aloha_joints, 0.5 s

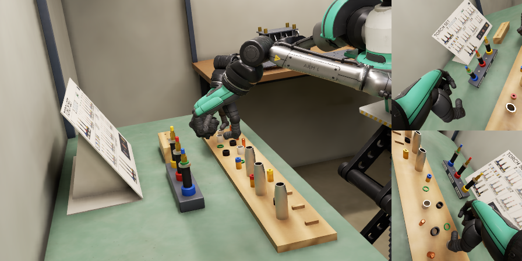R joints 49 64 -46 112 72 -60 2, 500 -209 42, -1 0 -100, 79 62 -1, 22, tips 16 21 107, 16 73 108, 6 43 73, -10 40 65, -21 39 59. L joints 84 53 -63 94 81 -68 8, 585 192 172, -1 -6 -100, -86 51 -2, 16, tips 17 -25 107, 17 -69 108, 6 -43 74, -10 -40 66, -22 -39 60. Torso joints 250. Base. Camera 774 1106 519, -15 -93 -32, -97 20 -12
[1.464, 0.930, -1.102, 1.640, 1.413, -1.195, 0.145, 0.17, 0.017, -0.025, 0.107, 0.017, -0.069, 0.108, 0.006, -0.043, 0.074, -0.010, -0.040, 0.066, -0.022, -0.039, 0.060, 0.857, 1.110, -0.799, 1.959, 1.248, -1.051, 0.031, 0.23, 0.016, 0.021, 0.107, 0.016, 0.073, 0.108, 0.006, 0.043, 0.073, -0.010, 0.040, 0.065, -0.021, 0.039, 0.059, 0.250, 0.000, 0.000, 0.000]

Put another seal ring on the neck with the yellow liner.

[1.398, 1.233, -1.030, 1.824, 1.523, -1.212, 0.038, 0.17, 0.017, -0.024, 0.107, 0.017, -0.069, 0.108, 0.006, -0.044, 0.073, -0.010, -0.041, 0.066, -0.021, -0.039, 0.059, 0.830, 1.108, -0.845, 1.945, 1.222, -0.976, 0.021, 0.18, 0.017, 0.024, 0.106, 0.017, 0.068, 0.107, 0.006, 0.043, 0.074, -0.010, 0.040, 0.065, -0.021, 0.039, 0.059, 0.251, 0.000, 0.000, 0.000]
